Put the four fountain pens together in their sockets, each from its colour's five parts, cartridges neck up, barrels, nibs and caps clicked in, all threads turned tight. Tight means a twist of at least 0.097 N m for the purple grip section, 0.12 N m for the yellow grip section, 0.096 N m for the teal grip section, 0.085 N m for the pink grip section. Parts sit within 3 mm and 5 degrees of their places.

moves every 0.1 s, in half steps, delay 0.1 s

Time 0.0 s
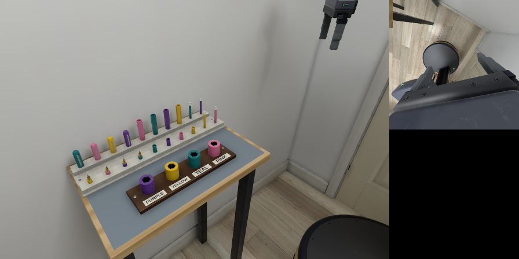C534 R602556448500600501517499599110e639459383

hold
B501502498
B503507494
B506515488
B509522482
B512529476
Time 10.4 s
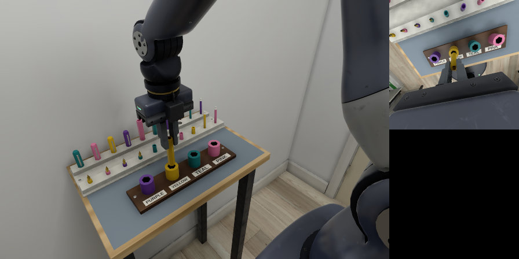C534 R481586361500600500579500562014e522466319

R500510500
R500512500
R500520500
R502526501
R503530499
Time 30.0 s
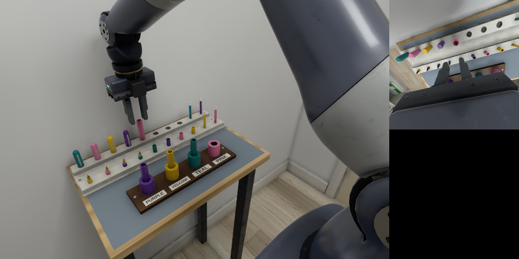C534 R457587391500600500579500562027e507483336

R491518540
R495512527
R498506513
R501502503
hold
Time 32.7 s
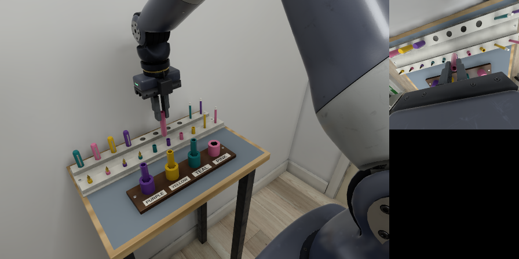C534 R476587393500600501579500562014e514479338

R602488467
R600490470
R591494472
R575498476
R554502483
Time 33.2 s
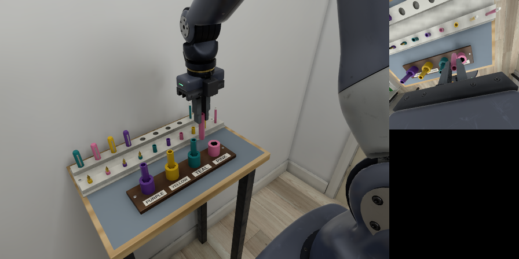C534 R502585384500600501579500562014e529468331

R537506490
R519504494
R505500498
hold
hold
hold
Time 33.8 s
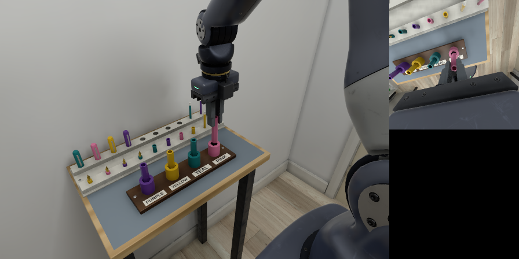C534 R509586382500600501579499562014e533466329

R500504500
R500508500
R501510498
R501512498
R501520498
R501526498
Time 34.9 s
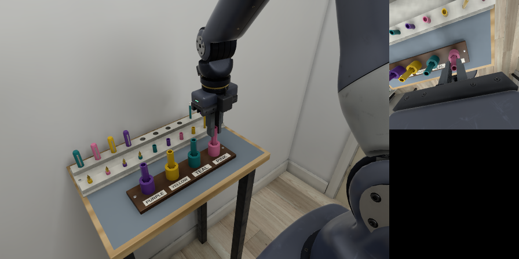C534 R508595382500600501579500562014e530470335

hold
R503510499
R503502499
R503498499
R503496499
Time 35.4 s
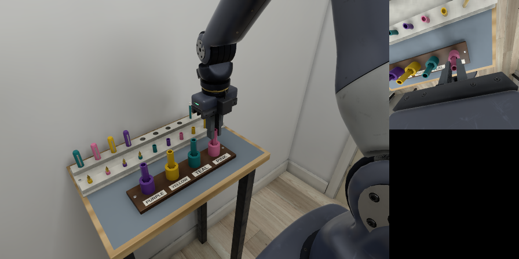C534 R508596382500600501579500562014e530471335

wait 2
R503496499500500500513
R503498499
hold
R500500500
hold
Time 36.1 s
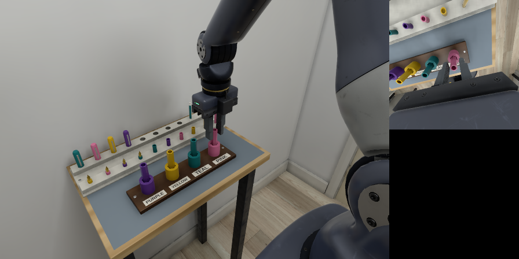C534 R509596382500600501579500562027e530470335

hold
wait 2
R501480498
R502458501500500500492
R503438513
R504434531
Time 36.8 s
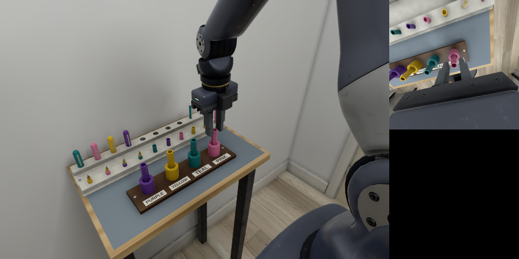C534 R508591383500600501579500562022e531469332

R508460563
R512494591
R513518603
R512526600
R510530586
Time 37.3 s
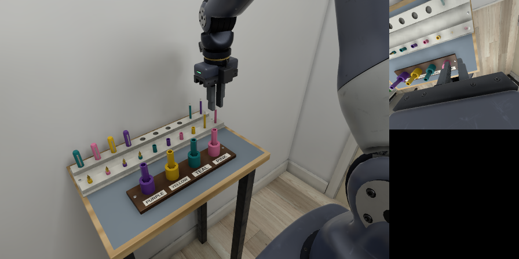C534 R511584401500600500579500562019e533473340

R508530572
R506526550
R503522529
R501512512
hold
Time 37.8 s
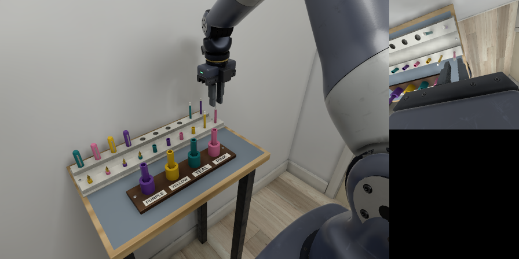C534 R512592419500600500579500562019e532484353

hold
hold
R501512498
R501526498
R501522498
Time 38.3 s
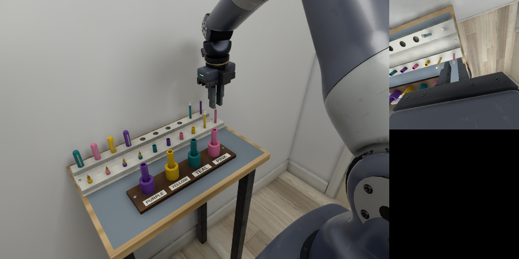C534 R512594419500600500579500562019e532485354

R500510500
hold
R501500498
R501498498500500500488
hold
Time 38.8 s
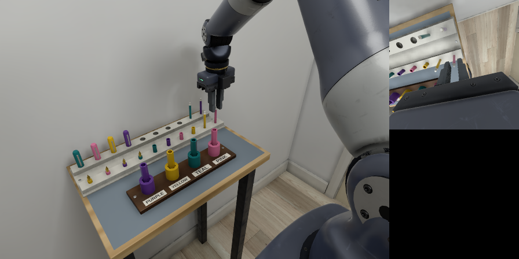C534 R512597419500600500579500562018e531487355

hold
hold
hold
R501500498502500501497
hold
R501500498500500500500
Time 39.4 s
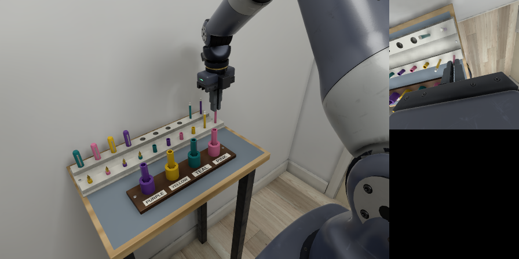C534 R512597419500600501579499562006e531487355

R501500498500500500507
R501496498
R503482499
R501464494
R498452468
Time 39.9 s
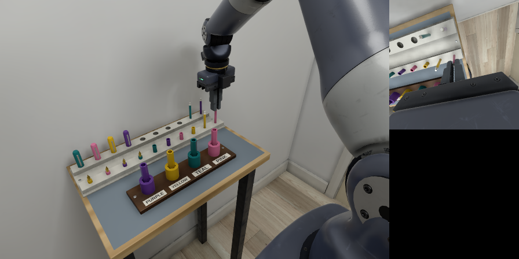C534 R512595419500600501579499562007e532486354

R497446440498500499500
R494444423
R493448418
R493450413
R493454413
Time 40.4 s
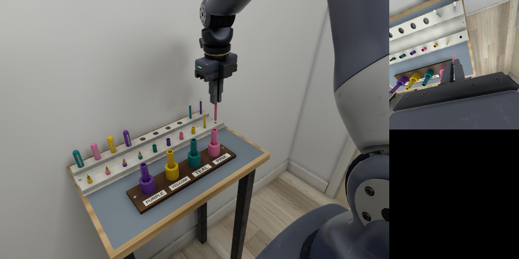C534 R511581404500600501579499562007e533472339

R493462420
R494474432
R496492451
R498504470
R500506487
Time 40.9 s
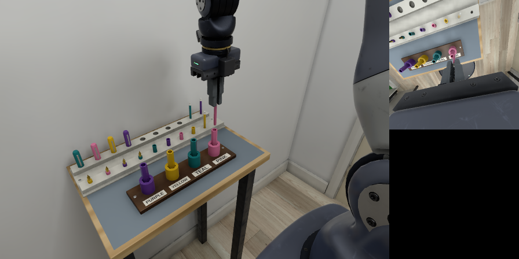C534 R509573384500600501579499562007e536463323

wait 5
R500500500
hold
hold
hold
R500502500
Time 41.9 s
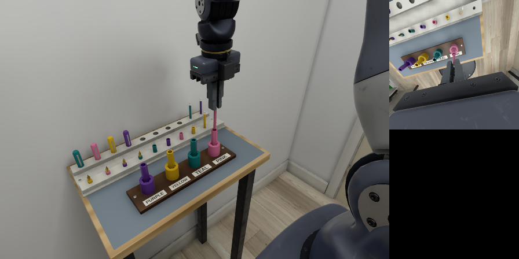C534 R509574383500600500579500562007e536463323

R500508500
R500512500
R501516498
R501524498
R500530500
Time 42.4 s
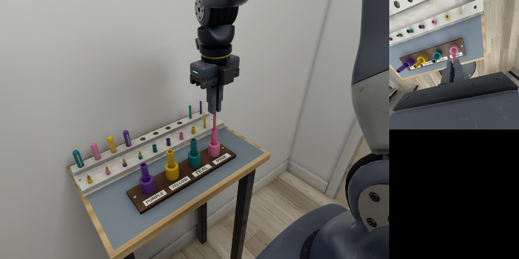C534 R508578383500600500579500562007e535464324

R501536498
R501544498
R503544499
R503538499
R501530498
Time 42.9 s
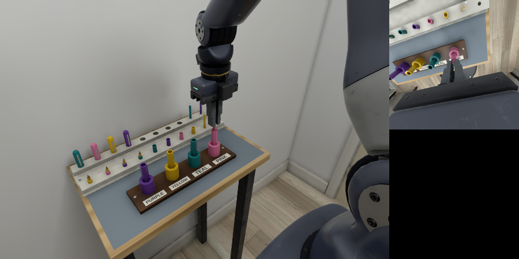C534 R508587383500600500579500562007e533467330

R501522498
R503514499
R503510499
R503506499
R501500498500500500500
hold
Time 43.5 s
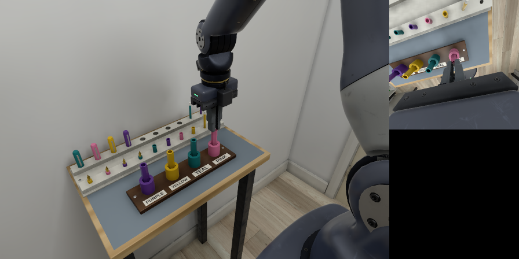C534 R508590383500600501579500562007e532468332

hold
R503498499500500500513
hold
hold
R500500500
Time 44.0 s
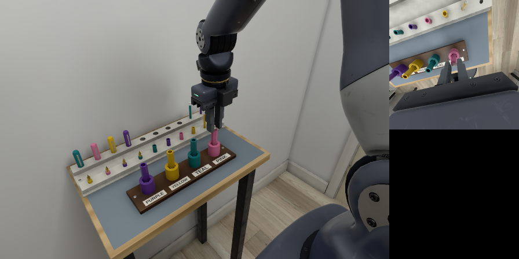C534 R508590383500600501579499562020e532468332

hold
hold
hold
R501480498
R500464504
R495466536
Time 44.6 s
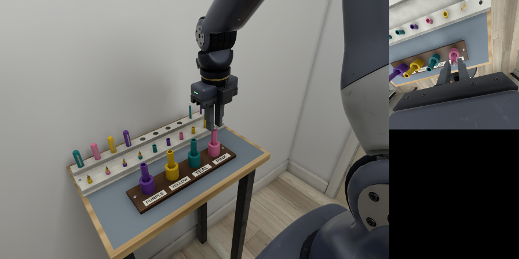C534 R508588383500600501579499562020e532468331

R489480571
R485498591
R483514595
R485524582
R490528569
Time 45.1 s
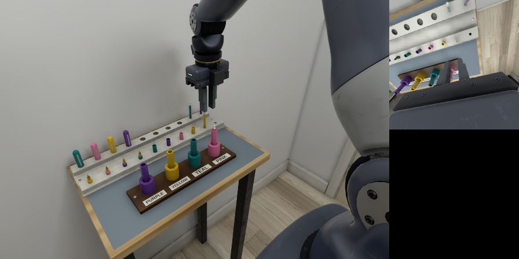C534 R505586403500600500579500562020e530474340

R493528544
R497524523
R498514508
hold
R501498498
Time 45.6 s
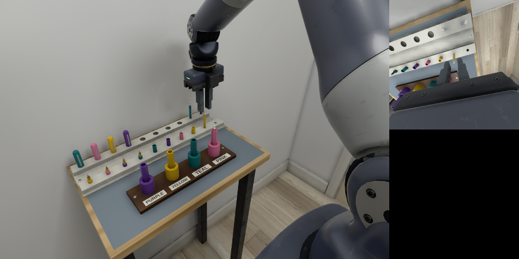C534 R503593412500600500579500562020e528483350

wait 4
R502498496
hold
hold
hold
R501512498
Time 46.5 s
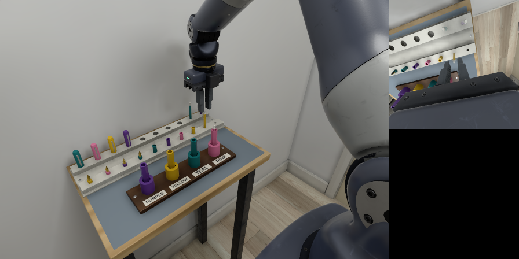C534 R503592412500600501579499562020e528482349

R501526498
R501522498
R501510498
hold
hold
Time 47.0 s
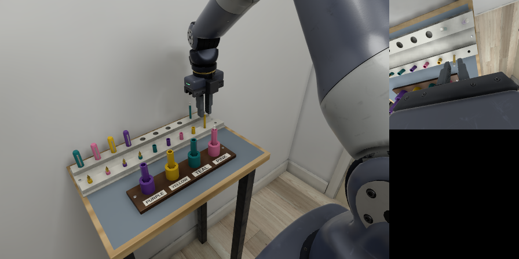C534 R503597412500600501579499562020e527484351

R501498498500500500487
hold
hold
hold
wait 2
R503480499
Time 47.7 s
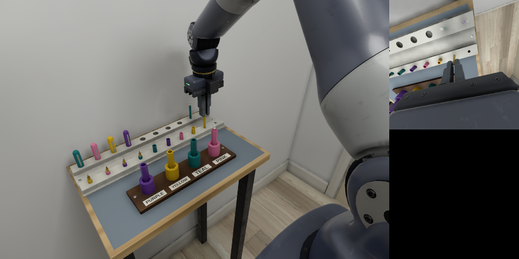C534 R503597412500600501579499562007e527484351

R501458494
R488450467
R473454434
R464458417
R462460407
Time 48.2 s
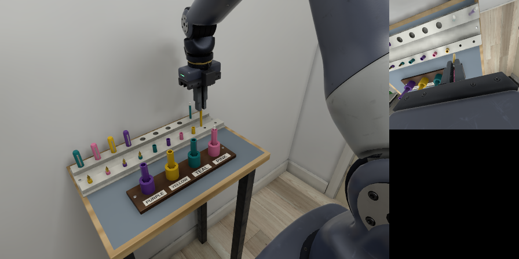C534 R499586403500600501579499562007e527477343

R461464404
R460466406
R460468406
R460470406
R464474412
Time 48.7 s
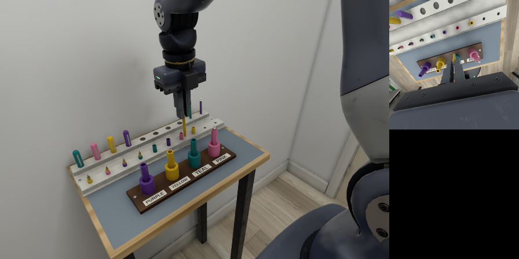C534 R488577377500600501579499562007e526466325

R468480426
R478490446
R487498464
R493500483
R498500495
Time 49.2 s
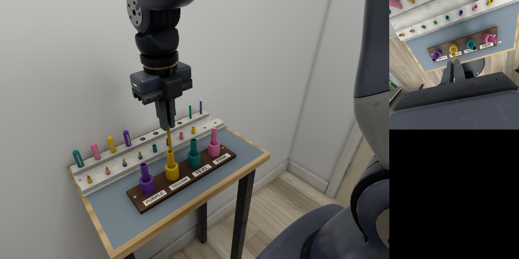C534 R481574361500600501579499562007e527462314

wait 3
R502500501
hold
R502500501
hold
hold
R502504501
R500508500
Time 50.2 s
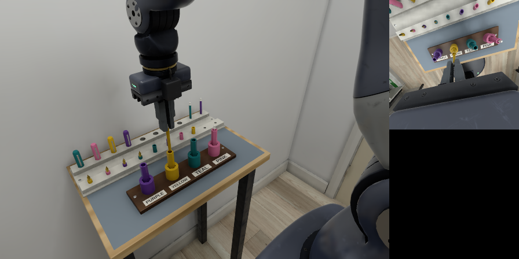C534 R481574361500600501579500562007e527462314

R501512498
R503516499
R502522501
R502530501
R501538498
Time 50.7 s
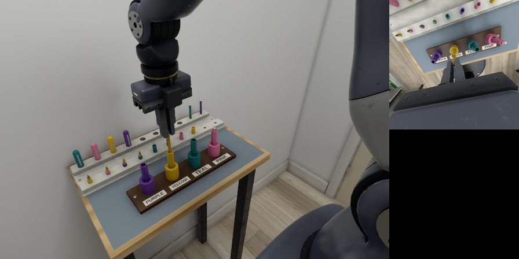C534 R481579361500600501579500562007e525463316

R503544499
R503544499
R503540499
R503534499
R503526499
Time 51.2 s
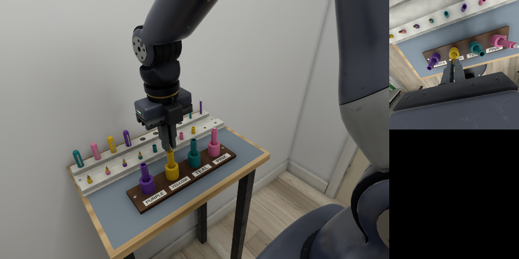C534 R481589361500600501579500562007e520467320

R503518499
hold
R503504499
R503500499
hold
R503498499
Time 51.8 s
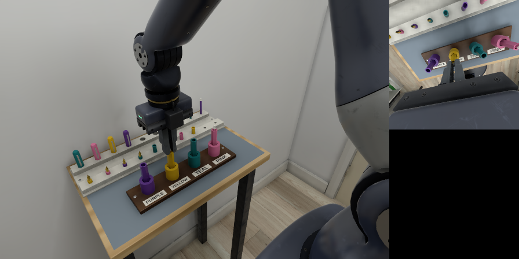C534 R481590361500600501579500562007e519468322

hold
hold
R501498498500500500513
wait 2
R502500501
hold
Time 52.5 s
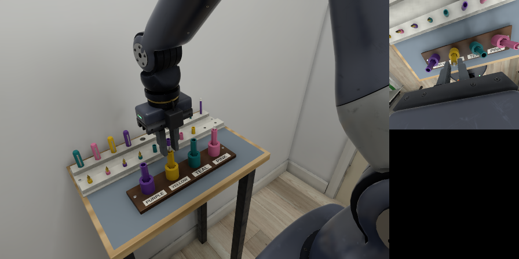C534 R481590361500600501579500562020e519468321

hold
hold
R503480499
R504464506
R508468538
R512482573
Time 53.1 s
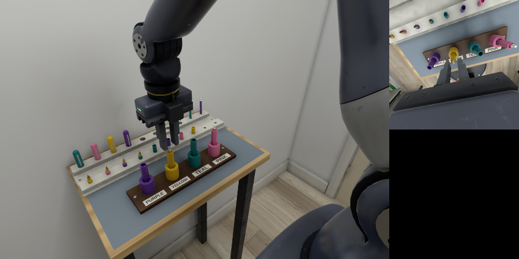C534 R481586362500600501579500562020e521466320

R517496594
R518504601
R518508601
R518510601
R518512601
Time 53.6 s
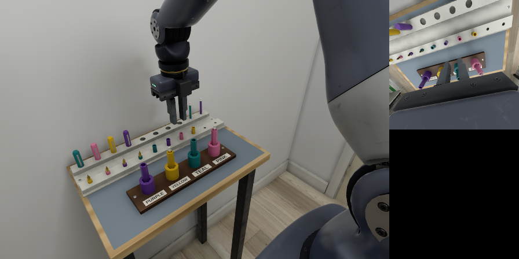C534 R485586389500600500579500562020e521472333

R516514600
R517514599
R517514599
R516514587
R515514573
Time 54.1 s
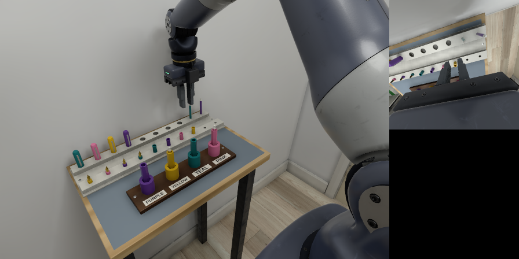C534 R490590417500600500579500562020e521486350

R509510552
R505508534
R503504517
hold
R501498498
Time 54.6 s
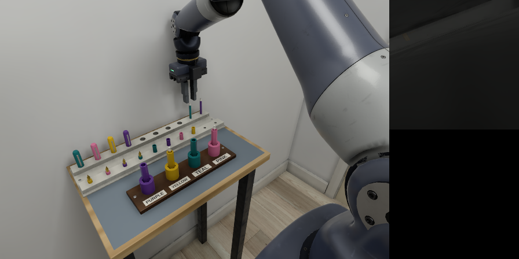C534 R492592428500600500579500562020e521496358

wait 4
R502498496
hold
R501498498
hold
hold
R501512498
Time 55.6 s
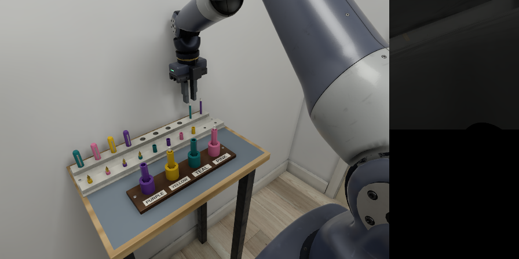C534 R492592427500600501579499562020e521495358

R498526499
R498522499
R501510498
hold
hold
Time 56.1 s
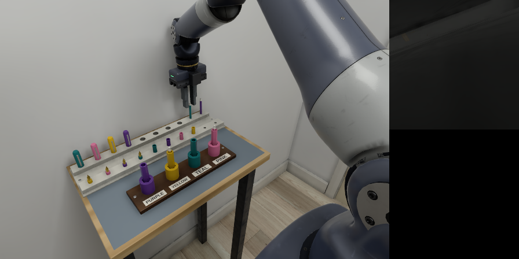C534 R491597427500600501579499562020e521497359

R503498499500500500487
hold
hold
hold
hold
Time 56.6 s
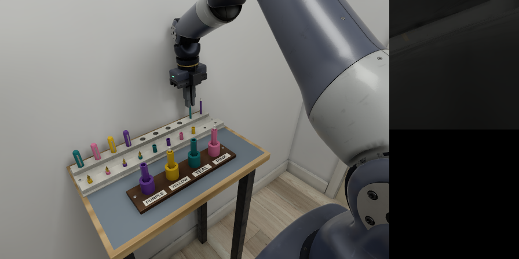C534 R491597427500600500579499562007e521497359

hold
R501478498
R502458492
R503446463
R505446433
R507450412
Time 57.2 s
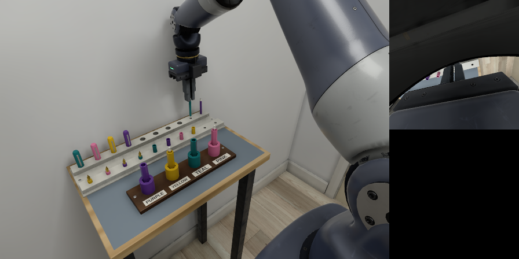C534 R492588422500600501579499562007e522491355

R508460401
R507466398
R507470398
R506472395
R508474396
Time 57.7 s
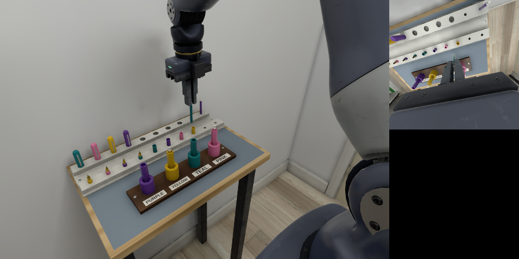C534 R493578395500600501579499562007e526472336

R508478405
R507486420
R504492439
R502496461
R503500481
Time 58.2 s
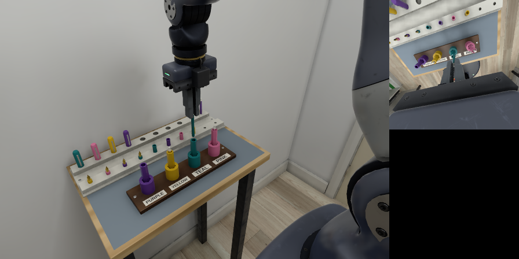C534 R495574373500600501579499562007e531463319

R503500495
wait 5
R502500501
hold
hold
hold
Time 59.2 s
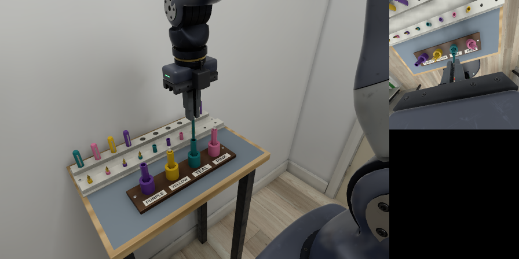C534 R495574372500600500579500562007e532462318

R500504500
R502508501
R503512499
R503516499
R500524500
R500530500
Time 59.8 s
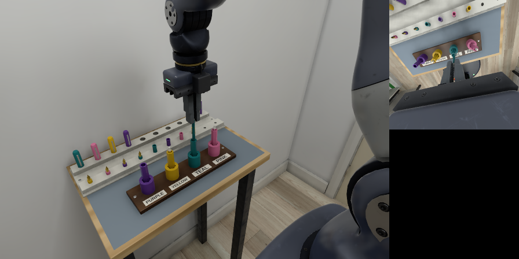C534 R495577372500600500579500562007e531463319

R501536498
R504544497
R503546499
R503542499
R501534498
